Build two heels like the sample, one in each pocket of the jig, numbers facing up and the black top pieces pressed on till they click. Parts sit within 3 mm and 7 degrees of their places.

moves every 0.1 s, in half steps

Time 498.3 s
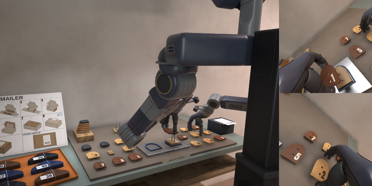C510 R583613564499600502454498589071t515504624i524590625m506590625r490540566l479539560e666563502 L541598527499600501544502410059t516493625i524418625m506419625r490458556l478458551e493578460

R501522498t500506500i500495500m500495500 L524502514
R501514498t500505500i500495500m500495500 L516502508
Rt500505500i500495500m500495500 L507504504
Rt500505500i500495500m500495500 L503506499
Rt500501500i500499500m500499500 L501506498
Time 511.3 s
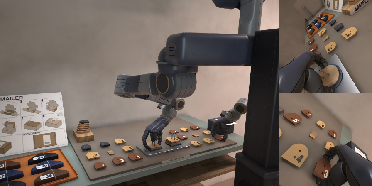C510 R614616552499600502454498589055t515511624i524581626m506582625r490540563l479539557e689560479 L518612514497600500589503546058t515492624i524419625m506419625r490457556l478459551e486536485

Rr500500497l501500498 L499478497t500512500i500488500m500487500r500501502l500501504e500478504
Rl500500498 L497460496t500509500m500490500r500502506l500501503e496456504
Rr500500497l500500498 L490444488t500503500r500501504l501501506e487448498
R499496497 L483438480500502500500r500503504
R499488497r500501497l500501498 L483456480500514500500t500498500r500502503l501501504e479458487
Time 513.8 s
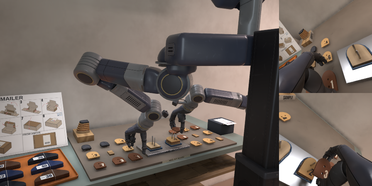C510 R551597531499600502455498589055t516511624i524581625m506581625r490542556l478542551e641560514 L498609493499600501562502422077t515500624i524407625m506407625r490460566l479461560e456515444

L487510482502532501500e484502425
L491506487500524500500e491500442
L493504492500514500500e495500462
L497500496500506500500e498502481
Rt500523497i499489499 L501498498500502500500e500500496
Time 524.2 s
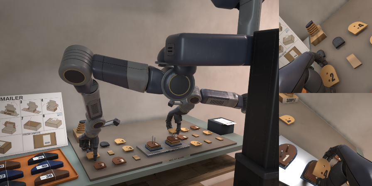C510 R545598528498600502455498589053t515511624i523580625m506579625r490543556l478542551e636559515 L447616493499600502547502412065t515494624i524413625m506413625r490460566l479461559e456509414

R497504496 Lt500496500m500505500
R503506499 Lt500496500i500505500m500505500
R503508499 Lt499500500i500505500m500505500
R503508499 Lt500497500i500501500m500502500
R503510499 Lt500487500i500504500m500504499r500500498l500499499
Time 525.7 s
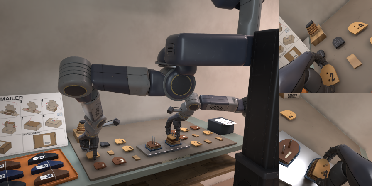C510 R545606528498600502455497589053t515511624i523580625m506579625r490543556l478542551e637563513 L447616493499600502547502412057t515490625i524417625m506418625r491459557l479460552e456517406

R503506499t500499500i500501500m500501500 L505470498r499499499l500499499e503480499
R503506499t500498500i500502500m500502500 L513450502
Rt500497500i500504500m500504500 L526436506
R504498497t500496500i500505500m500506500r500499501l500500501 L554440514r500499499l500499499
R504488497t500495500i500508500m500509500r500498503l501498503 L578452519
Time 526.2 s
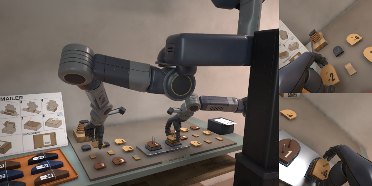C510 R545607528498600502455497589064t515506624i524585625m506585625r490543557l478542552e637563513 L455602495499600502547502412057t515490625i524417625m506418625r490458556l478459551e458509405

R504472502i500505500m500506500r500497504l500499503 L591472524
R510460512t500499500r500499506l501498505 L597486524500502500500
R525456535r500499505l500500503 L601494526
R542464559r500500504l500500503e543474508 L600494528e486542560
R553488576l500500502e554482500 L600494528e486538576
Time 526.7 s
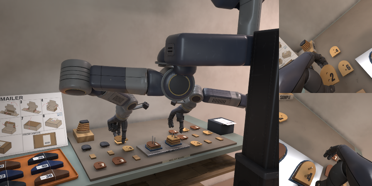C510 R551598538498600502455497589070t515504624i524589625m506589625r490540564l478540557e641558515 L481599503499600502546502411057t515490625i524417625m506418625r490458556l478458551e455518413

R561510584r500500502e555492492 L601494526e493538586
R562518585e553496489 L601494526e499540596
R560518586500498500500l501500501e544494488 L596494524e505538601
R560518586e536494491 L586494521e512534596
R560518586e530492493 L570494517e517526582
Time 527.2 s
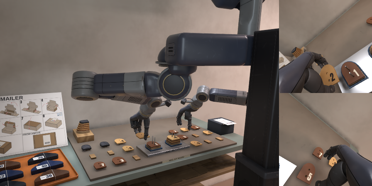C510 R567603562498600501454498589070t515504624i524589625m506589625r490540566l479540559e655556512 L506598509499600502546502411057t515490625i524417625m506418625r490458556l478458551e455528438

R561518584e522492496 L550496512
R561518584e514490498 L529498505
R560518586 L513500500
R559518583501500498500
R554518579
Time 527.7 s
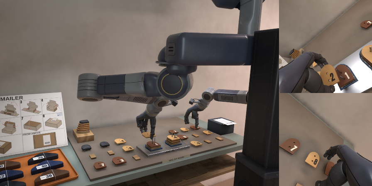C510 R583608585499600501454499589070t515504624i524589625m506589625r490540566l479540559e658554512 L511597511499600502546502411057t515490625i524417625m506418625r490458556l478458551e457531447

R548514569
R534508548
R521504529
hold
hold
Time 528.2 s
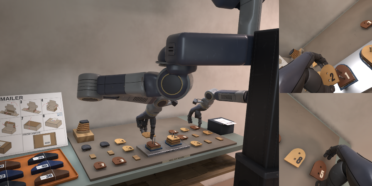C510 R590610595499600501454498589070t515504624i524589625m506589625r490540566l479540559e656553514 L511597511499600502546502411057t515490625i524417625m506418625r490458556l478458551e457531446

R501498498 L501498498
hold
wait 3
R499498497
hold
hold
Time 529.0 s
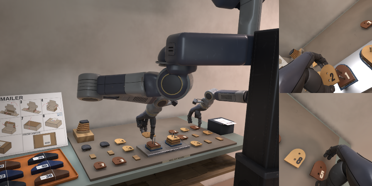C510 R589610595499600501454498589070t515504624i524589625m506589625r490540566l479540559e656553514 L511597511499600502546502411057t515490625i524417625m506418625r490458556l478458551e457531446

R502510496 L512500504500498500500
R502520496t500504500i500496500m500496500 L524500510
R501526498500498500500t500505500i500495500m500495500e494506499 L529502514500498500500
R501522498i500495500m500495500e495502502 L527502513
R501512498t500504500i500495500m500495500 L519502507
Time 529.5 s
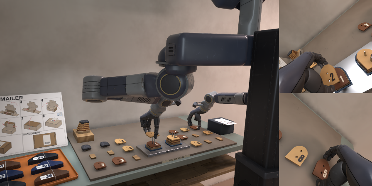C510 R590616595499600501454498589061t515508624i524584625m506585625r490540566l479540559e655554513 L516598514499600502547502412057t515490625i524417625m506418625r490458556l478458551e460534454

Rt500504500i500495500m500495500 L511504501
Rt500504500i500495500m500495500 L505506498
Rt500504500i500495500m500495500 L501506498
Rt500499500i500501500m500495500 L501508498
Rt501505500i500498500m500498500 L501510498
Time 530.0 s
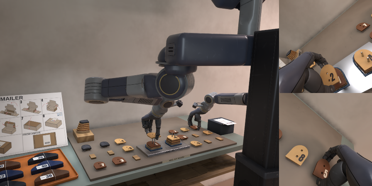C510 R590616595499600501454498589054t515510625i524579626m506578626r490540566l479540559e655555513 L518600514499600502547502412057t515490625i524417625m506418625r490458556l478458551e461536455

Rt501515498i499494499m500496498r500500498l500500498 L501516498
Rt501523497i499490499m500492498r500500497 L501524498
Rt501522497i499489499m500490498l500500497 L501530498e503510504
R499496497t501523496i499487498m500488497r500500497 L501532498t502483498i498509499m500509498
R501486498r500500497l501500498 L501528498t501494500i499503500m500503500
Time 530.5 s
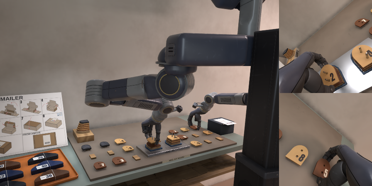C510 R589616595499600501454498589051t515513624i524579626m506578625r490540563l479540556e655555513 L518607514499600502547502412057t516490625i524417625m506418625r490458556l478458551e462539456

R500470496r500500497l501501498 L501520498t500501500i500499500m500499500
R496448487r500500497l500501498 L499510497t500502500i501498500m500498500
R487430473 Lt500503500i501497500m500497500
R471438447t502523496r500501497l500500498 L501496498t500503500i500496500m500496500
R454456423e515490496 L501492498t499506500i500493500m500492500r500500503l500502504
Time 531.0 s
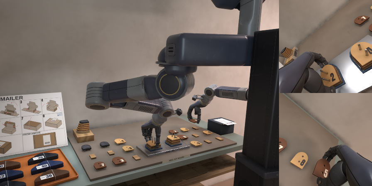C510 R586603589499600502454498589050t514513624i524579625m506578625r491540558l479541553e659551513 L518609514499600502547502412064t516494625i524413625m506414625r490458556l478458551e462540455

R446478408500502500500e506500496 L499478497t499504500i500495500m500494500r500501504l500501503
R445490405r499501499l500501499e497508496 L496462496r500502507l501502505
R444496402e489514499 L484450483r500500504l501501503
R443494404e480512504 L467448468r500500504
R442494401r500502499e475512505 L445474450r500500502l500500502
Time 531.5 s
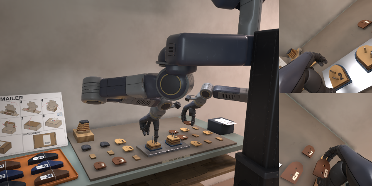C510 R571599564499600502455497589050t515513624i524579625m506578625r490542557l478542552e658553513 L514600511499600502547502412074t515498625i524409625m506409625r490459563l479461556e459534450

R442492401e465512507 L429506437r500500502
R443494404e460512509 L422524432r500500502l500500502
R444494407e453512510 L424528433500502500500
R449496414e448510510 L425528435r500501501l501500502
R457496425500502500500e451508509 L425528435
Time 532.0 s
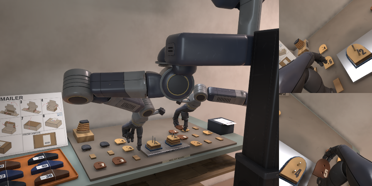C510 R556598539499600502455498589050t515513624i524579625m506578625r490543556l478542551e647556515 L493605494499600502546502411074t515498625i524409625m506409625r490459566l479461559e454525417

R472496445 L429528437
R482498464 L437524443
R493498483 L456516458
L475510474
L488504489
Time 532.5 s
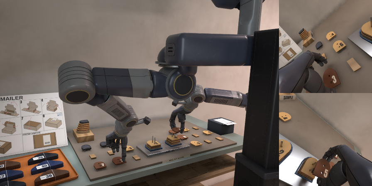C510 R551597530499600502455498589050t515513624i524579625m506578625r490543556l478542551e641558515 L479611481499600502546502411074t515498625i524409625m506409625r490460566l479461560e459519397

L497500496
hold
hold
R492500494498500504500 L503508499
R483500489496502507500t503523496l500500499 L503520499t500497500i499504500m500504500e496516509
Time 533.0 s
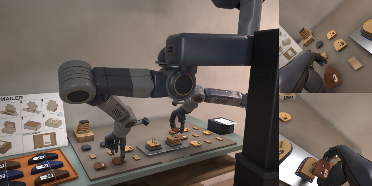C510 R550597530498600502455498589050t515513624i524579625m506578625r490543556l478542551e641558515 L478611481499600502546502411074t515498625i524409625m506409625r490460566l479461560e459520396

R478502487 L501524498t500496500i499505500m500505500e496520509
R479502489 L503522499t500496500i500505500m500505500e498522499
R486502493 L504512497t500496500i500505500m500505500e501516503
R496504496 Lt500496500i500505500m500505500e501506503
R500506496 L503498499i500505500m500505500
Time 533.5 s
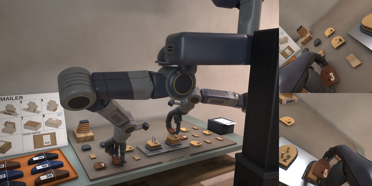C510 R545598528496600500456498590050t516513624i524579625m506578625r490543556l478542551e637558515 L478616481499600502546502411060t515492625i524417625m506416626r490460566l479461560e459524397

R502508496 Lt500496500i500505500m500505500
R503508499 Lt500501500i501500500m500505500
R502510501 Lt500496500i500502500m500502500
R503516499 Lt501487499i499505499m500505498r500500498l500500498
R504524497t501517498i499491499m500492499 Lt501478498i499510499m500508498r500500497
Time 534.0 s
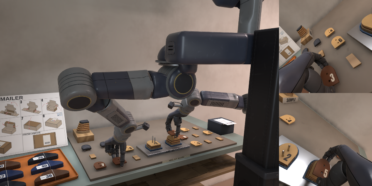C510 R545602528496600500456498590050t516513624i524579625m506578625r490543556l478542551e637560514 L478616481499600502546502411056t515491625i524419625m506420625r490460566l479461559e459524397

R503524499t500506500i500497500m500497500 Lt501477497i499510499m500509498r500500497l501500497
R501518498t500499500i500501500m500501500 Lt501477497i499512499m500511498r500500497
R501510498t500498500i500502500m500502500 L501488498i499513499m500512498r500500497l501500497
Rt500497500i500503500m500503500 L503474499r500500497
R504498497t500497500i500504500m500504500 L509452504r500500497l500500498
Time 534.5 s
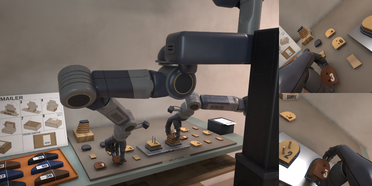C510 R545606528496600501456498590056t515510625i524581625m506580625r490543556l478542551e637562513 L478614481499600502546502411054t515490624i524420626m506420625r490460561l480461555e459522396

R504492497t500494500i500507500m500509500r500498504l500499503 L518436513r500500497l500500498
R504478500t500496500m500507500r500499503e501488512 L537436530
R513466502t500498500m500504500r500498507l501498506 L556448548t502477497r500499498l500499498e479484581
R537470503r500499504l501499503 L570468560e475514608
R563484505501498498500r500500504 L577484566e478534623
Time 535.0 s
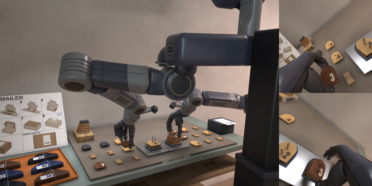C510 R548600528496600501456498590068t515505625i524588626m507588625r490541562l479539556e640560514 L489600491499600502546502411054t515490624i524420626m506420625r491459557l479460552e455515412

R582512506r500500502l500500502 L580490567500502500500r499499499l500499499
R591534506502498496500r500500502 L579490566
R589542505r500500502e590508458 L571492558e513534616
R580538505501498498500r500500502l500500502 L561494548r500498499l500499499e519522599
R559528503501498498500r500499501 L541494534
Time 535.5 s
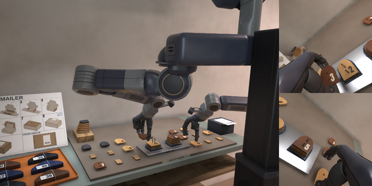C510 R571608530498600502455497589068t515505625i524588625m507588625r490541565l478539558e663562505 L508598508499600502546502411054t515490624i524420626m506420625r490458556l478459551e456525444

R538518501t500501500 L525496522
R517508497 L512498508
Rl501500500
hold
hold
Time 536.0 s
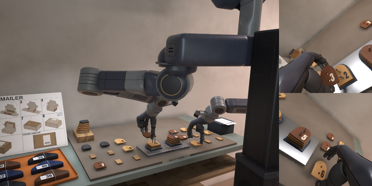C510 R576611530499600502454498589067t515506625i524588625m507588625r490540566l479539559e668562502 L512597511499600502546502411054t515490624i524420626m506420625r490457556l478458551e458526449

hold
hold
R502498501
hold
R503500499
hold
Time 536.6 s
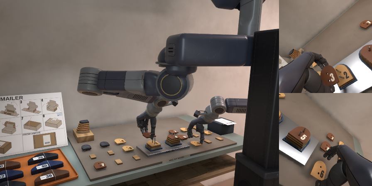C510 R576611531499600502454498589067t515506625i524588625m507588625r490540566l479539559e668562502 L512597511499600502546502411054t515490624i524420626m506420625r490457556l478458551e458526449

L501498498
hold
R501504498 L505498503501498498500
R501514498 L516498508501494498500
R501522498t500504500i500495500m500495500 L525500513501494498500
R501524498500498500500 L529502514
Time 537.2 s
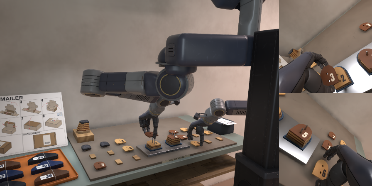C510 R576614531499600502454498589063t515508625i524585626m507585625r490540566l479539559e668563501 L515597513500600502549502413054t515490624i524420626m506420625r490457556l478458551e459528453

R501518498t500504500i500495500m500495500 L524504510
R501508498500500500500t500504500i500495500m500495500 L513504505
Rt500504500i500495500m500495500 L506504501
Rt500504500i500495500m500495500 L501504498
Rt500504500i500495500m500495500 L501506498
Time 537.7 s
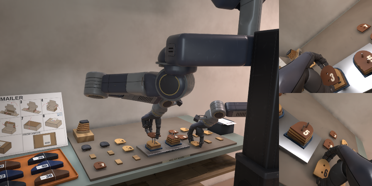C510 R576616531499600502454498589052t515512625i524579626m506578625r490540566l479539559e668564500 L518599514500600502549502413054t515490624i524420626m506420625r490457556l478458551e461531457

Rt500499500i499500500m500495500 L501508498
Rt500507499i499497499m500497499 L501514498e503502504
Rt501517498i499493499m500495498r500500497l500500497 L501520498
Rt501524496i499490498m500492497 L501524498
Ri499490499m500491498r500500497 L502528496
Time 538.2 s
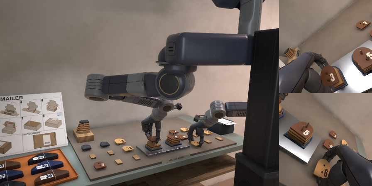C510 R576616531499600502454498589049t515514624i524578625m506577625r490540563l479539557e668564500 L518604514500600502548502413054t515490624i524420626m506420625r490457556l478458551e462533457

Rt501523496i499487498m499489497r500500497l501501498 L501526498t501488499i499506499m500506499
Rl501501498 L501520498t500501500i500501500m500501500
Rr500500497l500501498 L501510498t500501500i500498500m500499500
L501504498t500502500i500497500m500497500
Rt502522496r500501497l500500498 L501500498t500502500i500496500m500496500
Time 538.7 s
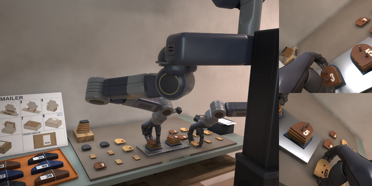C510 R576616531499600502454498589048t515514624i524577625m505577625r490540559l479541554e668564500 L518608514500600502548502413060t515493624i524417625m506418626r490457556l478458551e462536457

L501496498t500507500i500492500m500490500r500501502l500501501
R501494498l500501498 L501486498t500504500m500492500r500503503l501502505
R501482498r499501498l500501498 L499472497r500502506l500501504e496480500
R495460497 L489460504i499499500r500501504l500500504e492470494
R486438497 L470452514l500501504e485456481
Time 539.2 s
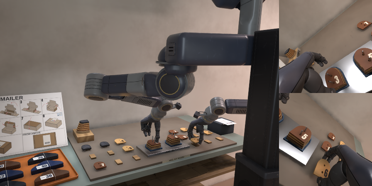C510 R575610531499600502454498589048t515514624i524577625m505577625r490541556l478542551e668562501 L516602515500600502548502413072t515497624i524410626m506410626r490460561l478459556e461532457

R462432499m501489498r500502499e458476544 L448466523r500500502
R432440497e426480554 L427494533500502500500r500500502l501501503
R414456497e407484552 L416518538t500499500r500500502
R411474498e406488540 L413528539r500500502
R429486498e424492527 L416528538501502503500r500500502
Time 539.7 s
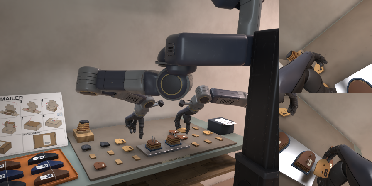C510 R555598531499600501453498589048t515514624i524577625m507577625r490543556l478542551e649558514 L495603525500600502547502412072t515497624i524410626m506409626r490460564l479461559e457526447

R454492497e451496513 L419528537r500500502
R479496498e475498505 L424524536
R495498497 L429522534500500500500
L442518527
L462512517
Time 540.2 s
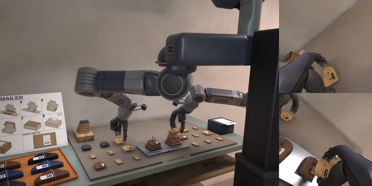C510 R551597530499600502454498589048t515514624i524577625m507577625r490543556l478542551e642557516 L476610534500600501547501412071t515496624i524410626m506409626r490460566l479461559e456526445

L480506508
hold
Rt503523496
hold
L503498499
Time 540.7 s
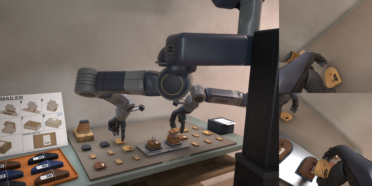C510 R551597530499600502454498589048t516514624i524577625m507576625r490543556l478542551e642557515 L474611535499600502547502412071t515496624i524410626m506409626r490460566l479461559e456527445

R496500496500502500500 L503504499
R487500491503506499500 L503514499
R479500487503508499500 L504522497500502500500t500495500i500504500m500505500
R475500487501504498500 L502524496
R480502490 L501518498t500495500i500504500m500505500
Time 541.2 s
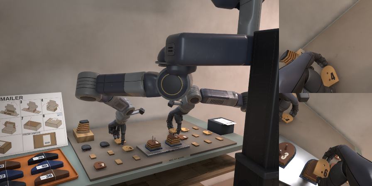C510 R546598528500600503457498590048t516514624i524577625m507576625r490543556l478542551e636557516 L475616535500600502546502411063t515492624i524414626m506414626r490460566l479461559e457530445

R490504493 Lt500496500i500504500m500505500
R497504496 Lt500496500i500504500m500505500
R503506499 Lt500496500i500504500m500505500
R503508499 Lt500496500i500505500m500505500
R503508499 Lt500501500m500500499
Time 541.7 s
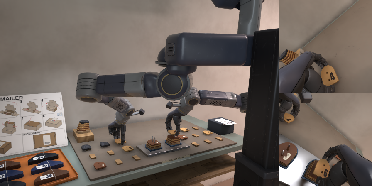C510 R545600528500600503457498590048t516514624i524577625m507576625r490543556l478542551e634558516 L475616535500600502546502411055t515490624i524419626m506419626r490460566l479461559e457531445

R502512496 Lt500495500i500501500m500502499
R504518497 Lt501485499i500504500m500506499r500500498l500500498
R503518499t501512499i499494499m500495499e503502499 Lt501477497i499508499m500510498r500500497
R503516499t501500500i500500501m500499500 Lt501478497i499510499m500511498r500500497l501500497
R503510499t500499500i500502500m500501500 Lt501478496i499512498m500513497r500500497
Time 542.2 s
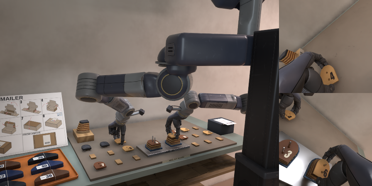C510 R545604528500600503457497590051t516512624i524579626m507577626r490543556l478542551e635559515 L475616535500600502546502411053t515487624i524419626m506420625r490460563l479461557e457531445

Rt500498500i500503500m500503500 Lr500500497l501499498
Rt500497500i500504500m500504500 L504492497r500500497l500500498e501488507
R501496498t499493500i500508500m500510500r500499502l500499501 L504482497r500500497l500500498e500486504
R503486499i500508500m500510500r500496503l501497503 L506464496e498478499
R505470503r500499505l500498505 L511444492t502477496r500499497l500499498e497466496
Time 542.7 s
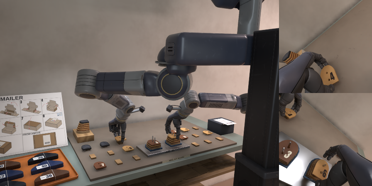C510 R545603528500600503457498590068t516505624i524588626m507588626r490540558l479539553e635559515 L475611535500600502546502411052t515488624i524420625m506420625r491460559l479460554e457528445

R514470516m500502500r500499504 L528434480e495458493
R529484539500498500500r500501505l500500502 L556440465e499468493
R542506559499498502500i499500500l501500502 L573456452r499499499l500499499e499482493
R549526572499498502500r500500503 L582476447e500496500
R551540573499496502500r500500502l501500502 L586488445500498500500e504508513
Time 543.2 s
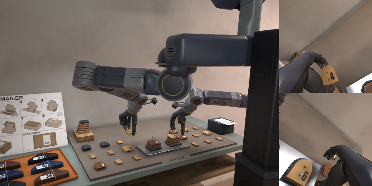C510 R554604542500600502455498589070t515504624i523589626m507589626r490541564l479539557e644558515 L492599524499600502546502411052t515487624i524420625m506420625r490458557l478459552e456521442

R548542569l500500502 L589492444r500498499l500499499e504514522
R539534556r500499501 L583492446e505512530
R527522536r500499501l500500501 L572494451
R515512519500500500500 L556496461
R506502505 L537496476
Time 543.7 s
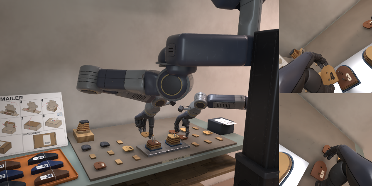C510 R562611553499600502454498589070t515504624i523589626m507589626r490540566l479539559e652559512 L510597511499600502547502412052t515487624i524420625m506420625r490457556l478458551e457524448

L521498486
R501498498
hold
hold
R501510498500498500500 L511500505
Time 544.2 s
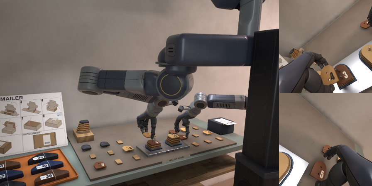C510 R562611553499600502454498589070t515504624i523589626m507589626r490540566l479539559e652559512 L512597511499600502547502412052t515487624i524420625m506420625r490457556l478458551e458525450

R502520496t500505500i500497500m500496500 L522500509498500499500
R503524499i500496500m500495500 L528500512
R503522499t500505500i500496500m500495500 L527502513
R501514498t500505500i500496500m500495500 L519504507
Rt500505500i500496500m500495500 L510504503
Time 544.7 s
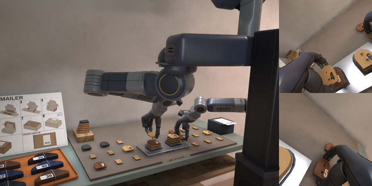C510 R562616553499600502454498589057t515511624i523583626m507582626r490540566l479539559e652561511 L518598514500600501547501412052t515487624i524420625m506420625r490457556l478458551e461528457

Ri500496500m500495500 L503504499
Rt500504500i500495500m500494500 L501506498e503500504
Rt500499500i500495500m500500499 L501508498e499498502
Rt500504500i500499500m500498499 L501510498
Rt500513499i500496500m499494499r500501498l500500499 L501514498
